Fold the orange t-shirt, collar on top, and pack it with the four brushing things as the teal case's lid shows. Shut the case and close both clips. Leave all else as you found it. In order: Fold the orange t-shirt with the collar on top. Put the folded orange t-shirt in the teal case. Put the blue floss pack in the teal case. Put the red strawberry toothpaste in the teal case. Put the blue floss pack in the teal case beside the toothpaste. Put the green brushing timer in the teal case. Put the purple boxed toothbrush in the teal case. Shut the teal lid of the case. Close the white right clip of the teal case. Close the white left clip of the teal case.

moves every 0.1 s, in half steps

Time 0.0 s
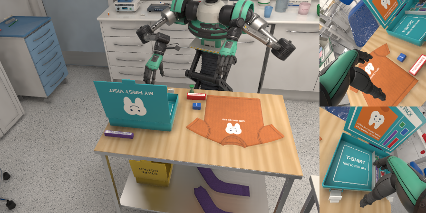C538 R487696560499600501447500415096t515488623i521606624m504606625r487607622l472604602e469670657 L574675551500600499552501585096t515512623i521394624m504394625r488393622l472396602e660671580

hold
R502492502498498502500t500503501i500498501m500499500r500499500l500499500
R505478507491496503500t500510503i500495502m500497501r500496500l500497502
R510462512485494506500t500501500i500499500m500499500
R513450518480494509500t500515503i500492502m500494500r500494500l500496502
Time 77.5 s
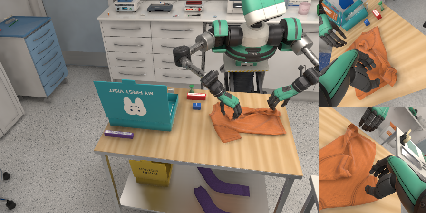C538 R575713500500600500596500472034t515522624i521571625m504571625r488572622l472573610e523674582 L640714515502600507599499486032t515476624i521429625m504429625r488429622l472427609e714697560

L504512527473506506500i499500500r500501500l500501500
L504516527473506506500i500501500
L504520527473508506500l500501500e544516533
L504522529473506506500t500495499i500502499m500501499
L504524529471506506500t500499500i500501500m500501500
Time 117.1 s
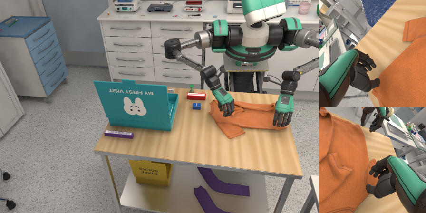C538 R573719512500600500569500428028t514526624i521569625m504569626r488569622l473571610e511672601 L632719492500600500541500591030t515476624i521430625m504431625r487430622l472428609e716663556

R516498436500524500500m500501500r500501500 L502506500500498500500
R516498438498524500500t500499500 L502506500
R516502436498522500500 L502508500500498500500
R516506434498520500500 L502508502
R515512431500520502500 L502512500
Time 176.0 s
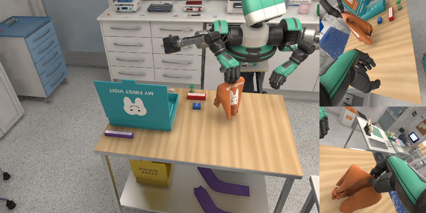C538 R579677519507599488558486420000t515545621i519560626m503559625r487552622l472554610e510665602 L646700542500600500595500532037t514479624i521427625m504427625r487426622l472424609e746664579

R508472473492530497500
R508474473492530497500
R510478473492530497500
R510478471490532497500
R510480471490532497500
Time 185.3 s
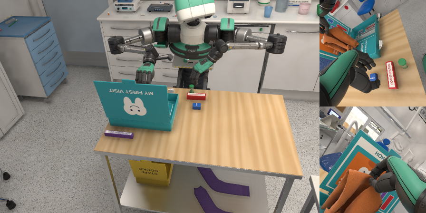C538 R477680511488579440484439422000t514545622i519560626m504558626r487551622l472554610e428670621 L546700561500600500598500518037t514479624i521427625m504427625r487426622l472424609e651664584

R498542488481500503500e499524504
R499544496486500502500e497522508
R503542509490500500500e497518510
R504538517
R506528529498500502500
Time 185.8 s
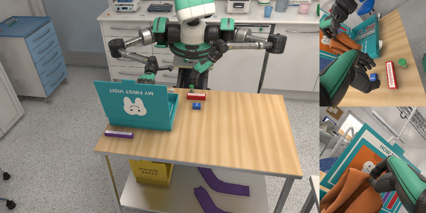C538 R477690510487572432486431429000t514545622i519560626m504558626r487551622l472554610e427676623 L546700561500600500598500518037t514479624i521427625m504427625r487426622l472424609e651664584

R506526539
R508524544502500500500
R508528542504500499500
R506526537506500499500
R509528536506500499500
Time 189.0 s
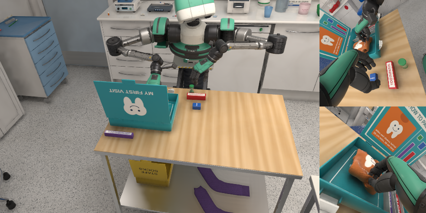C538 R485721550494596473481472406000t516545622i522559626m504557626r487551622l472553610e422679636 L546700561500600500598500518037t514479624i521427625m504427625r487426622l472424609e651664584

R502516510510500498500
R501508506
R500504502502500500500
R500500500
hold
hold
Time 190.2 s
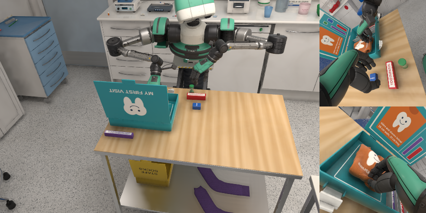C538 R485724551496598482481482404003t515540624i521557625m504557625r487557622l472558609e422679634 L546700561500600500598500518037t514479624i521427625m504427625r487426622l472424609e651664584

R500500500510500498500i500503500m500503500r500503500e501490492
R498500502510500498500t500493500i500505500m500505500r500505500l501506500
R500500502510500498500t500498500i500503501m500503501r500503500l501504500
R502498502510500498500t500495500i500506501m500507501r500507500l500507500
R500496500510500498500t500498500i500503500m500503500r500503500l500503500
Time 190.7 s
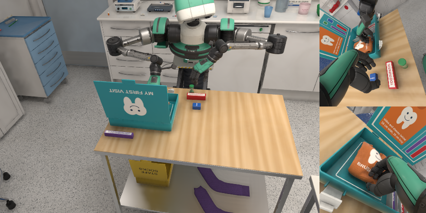C538 R485725552498600491480491402019t515530624i521563626m504563626r487564622l473566610e422677633 L546700561500600500598500518037t514479624i521427625m504427625r487426622l472424609e651664584

R500496500508500499500t500493500i500507500m500507500r500507500l500507500
R500494500508500499500t500495500
R500496500506500499500
hold
R500500500
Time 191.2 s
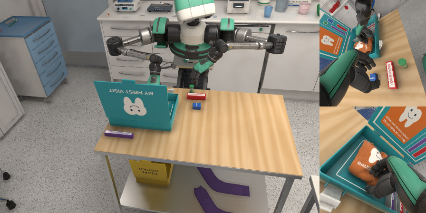C538 R485724552499600497480497402032t515524624i521570626m504570626r487571622l473573610e423676631 L546700561500600500598500518037t514479624i521427625m504427625r487426622l472424609e651664584

hold
hold
R500486500
R500472500t500499500i500501500m500501500r500501500l500501500
R500456498
R499450496500498500500
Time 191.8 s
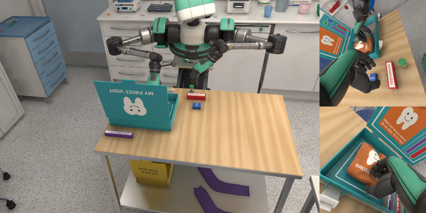C538 R485719552499600497480497402033t515523624i521571626m504571626r487571622l473573610e423675631 L546700561500600500598500518037t514479624i521427625m504427625r487426622l472424609e651664584

R495448493500490500500
R493452491502478500500t500501500i500499500m500499500r500499500l500499500
R488458486502470500500
R481462481502466500500
R475468478502464500500
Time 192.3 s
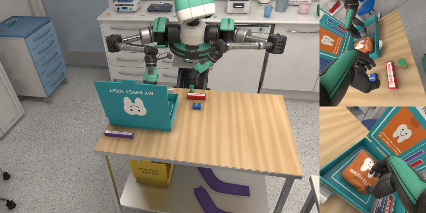C538 R483708549499600498499498400032t515524624i521570626m504570626r487571622l472573610e422672633 L546700561500600500598500518037t514479624i521427625m504427625r487426622l472424609e651664584

R471468475502464500500t500501500i500499500m500499500r500499500l500499500e496486512
R473472478502466498500
R473474478500466498500
R475480480500464500500
R474482482500464502500
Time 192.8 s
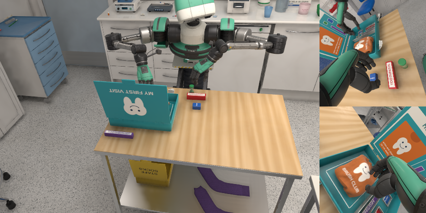C538 R476702543500600500529500404030t515524624i521569626m504569626r487570622l472572610e421670635 L546700561500600500598500518037t514479624i521427625m504427625r487426622l472424609e651664584

R476482484500464500500
R476484484500466500500
R476486484500468500500
R478490486500470500500
R481492489498474500500
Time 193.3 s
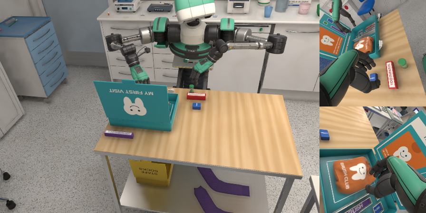C538 R470698539500600500555500417030t515524624i521569626m504569626r487570622l472572610e422670632 L546700561500600500598500518037t514479624i521427625m504427625r487426622l472424609e651664584

R487496492498480500500
hold
hold
R500498500
hold
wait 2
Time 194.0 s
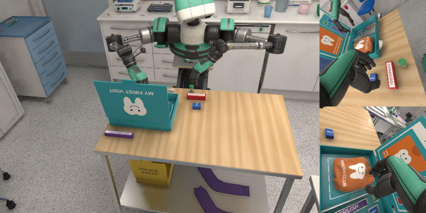C538 R468698538500600500562499422030t515524624i521569626m504569626r487570622l472572610e423671631 L546700561500600500598500518037t514479624i521427625m504427625r487426622l472424609e651664584

R507502493500494500500t500498500i500502500m500502500r500502500l500502500
R515508484500488500500
R524516473500480500500t500495500i500504500m500504500r500505500l500505500e515500466
R529520468500476502500t500498500i500502500m500502500r500502500l500502500
R532524464500472502500t500494500i500506500m500506500r500506500l500506500
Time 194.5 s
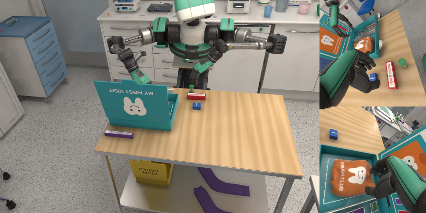C538 R473701533500600500573500431037t515521624i521573626m504573626r487574622l472576610e425671625 L546700561500600500598500518037t514479624i521427625m504427625r487426622l472424609e651664584

R530530464500470500500t500499500i500501500m500501500r500501500l500501500
R527536466500468500500t500494500i500506500m500506500r500506500l500506500
R525538467500468500500t500499500i500501500m500501500r500501500l500501500
R521538471500468500500t500493500i500507500m500507500r500506500l500506500
R516540474498470500500t500499500i500501500m500501500r500501500l500501499
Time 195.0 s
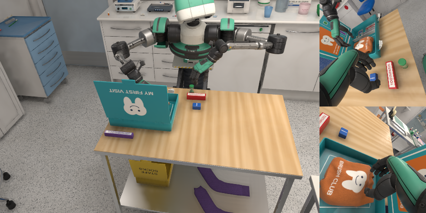C538 R479710524500600501589500454050t515515625i521579626m504580626r487580622l472582610e434675612 L546700561500600500598500518037t514479624i521427625m504427625r487426622l472424609e651664584

R514542478498476500500t500494500i500506500m500506500r500506500l500506499
R511546479500484500500t500493500i500506500m500506500r500507500l500506500
R507550483500492500500
R504554486
R501554494
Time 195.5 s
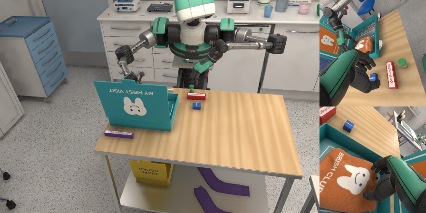C538 R481722520500600500593500463063t515508625i521586626m504586626r487587622l472589609e440680606 L546700561500600500598500518037t514479624i521427625m504427625r487426622l472424609e651664584

R500548498e502512500
R500538500
R500526500
R500516502
hold
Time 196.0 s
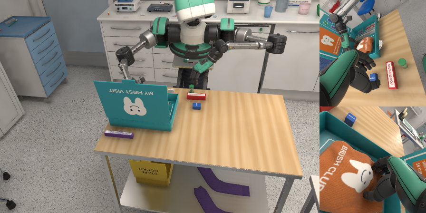C538 R481730520500600500593500463064t515507625i521586626m504586626r487587622l472589609e440683607 L546700561500600500598500518037t514479624i521427625m504427625r487426622l472424609e651664584

R500502500
hold
Rt501500500i500500499
Rt501497499i500503499m500503499r500502500l500503499
Rt501497500i499504500
Rt500497500i499504500
Rt500497500
Rt500495500i500505500m500503501r500503500l500502499
hold
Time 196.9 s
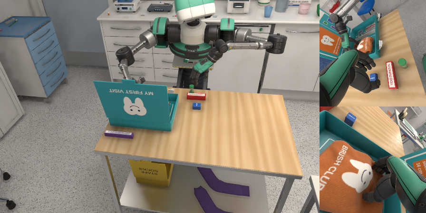C538 R481730520500600500593500463071t515504624i520590625m503589625r487589622l472591608e440683607 L546700561500600500598500518037t514479624i521427625m504427625r487426622l472424609e651664584

hold
hold
Rt500496500i501504500m501503500r500503500l500505498
hold
R500502500t501493499i501506499m500505499r500505500l499507497
Ri500505499l499505498
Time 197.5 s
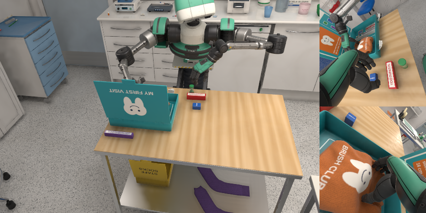C538 R481730520500600500593500463082t515498624i521596625m504594626r487595622l473593608e440683607 L546700561500600500598500518037t514479624i521427625m504427625r487426622l472424609e651664584

Rt501492499i500507499m500505500r500505500l499506497
Ri500506499m500503500
hold
Rt500499500
Rt500498500i500504500m500502500r500503500l499505497
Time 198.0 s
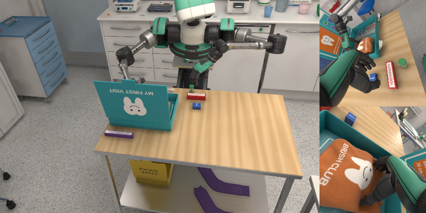C538 R481730520500600500593500463096t516490623i521602624m504599625r487599622l473596607e440683607 L546700561500600500598500518037t514479624i521427625m504427625r487426622l472424609e651664584

Rt500499500i500503500
Rm500502500
Rt500502500i500499500
Rt500503501i500498501
hold
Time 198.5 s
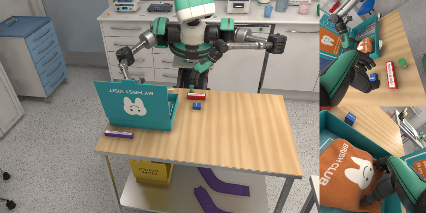C538 R481730520500600500593500463096t515491624i521604625m504601625r487602622l472597606e440683607 L546700561500600500598500518037t514479624i521427625m504427625r487426622l472424609e651664584

Ri500498501
hold
Ri500498501
Ri500498501
hold
R500502502i500498500
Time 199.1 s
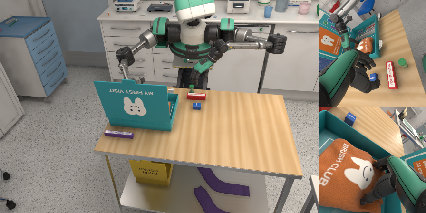C538 R481730520500600500593500463094t515492624i521601626m504601625r487602622l472597606e440683607 L546700561500600500598500518037t514479624i521427625m504427625r487426622l472424609e651664584

R498502502498500498500i500499500
hold
R496502501498500498500
R493502503t499501500i500503498
R491502505500500498500i500504498
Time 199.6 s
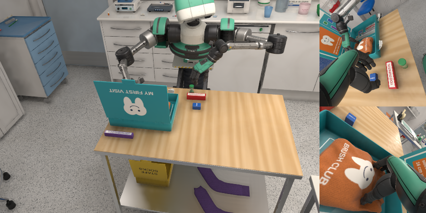C538 R481730520502600499593498463092t515493624i521598627m504601625r487602622l472598606e440684608 L546700561500600500598500518037t514479624i521427625m504427625r487426622l472424609e651664584

R487502506i500505497
R485502506i501506497
R489502504i501506496
Rt500499500
Rt501499500i500500501
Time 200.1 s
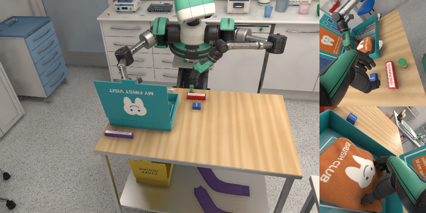C538 R479730521503600499593497463096t514493624i521605622m504601625r487602622l472598606e439684609 L546700561500600500598500518037t514479624i521427625m504427625r487426622l472424609e651664584

Rt501499500i500497503
hold
Ri500496501
R500498500
R500490500
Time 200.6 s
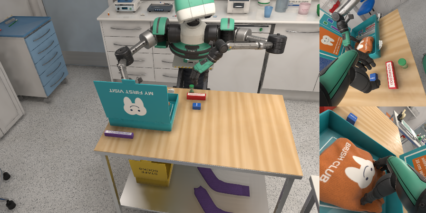C538 R479730521502600499593497463094t515492624i521601625m504601625r487602622l472598606e439684609 L546700561500600500598500518037t514479624i521427625m504427625r487426622l472424609e651664584

R500482500500500502500
R500470500
R500464502501500504500
R502460502i500501500
R503462505502498502500
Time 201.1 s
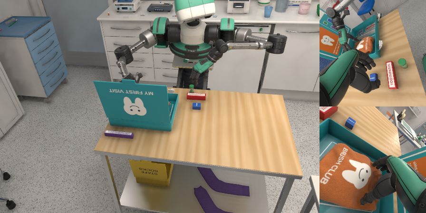C538 R478723521500600500593500463094t515492624i521601625m504601625r487602622l472598606e438681608 L546700561500600500598500518037t514479624i521427625m504427625r487426622l472424609e651664584

R504462511500496500500
R505466519500496500500
R506470527500496500500
R506474527
R507478523500498500500
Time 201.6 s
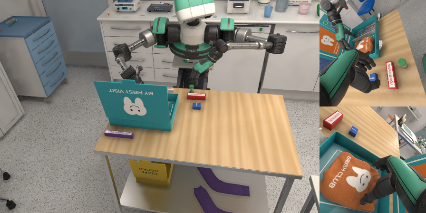C538 R480715526500600500594500466094t515492624i521602625m504601625r487602622l472598606e436679611 L546700561500600500598500518037t514479624i521427625m504427625r487426622l472424609e651664584

R505486517e490490511
Re493490505
R499498504
hold
hold
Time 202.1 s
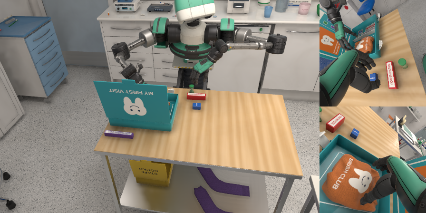C538 R480714528500600500594500466094t515492624i521602625m504601625r487602622l472598606e434677612 L546700561500600500598500518037t514479624i521427625m504427625r487426622l472424609e651664584

hold
hold
R503500509t500501500i500498500m500499500r500498500l500502499
R505500517t500507501i500496501m500498500r500496500l500501500
R506500525500500498500t500502500i500497500m500497500r500498500
R508500529t500502500i500498500m500498500r500495500l500498501
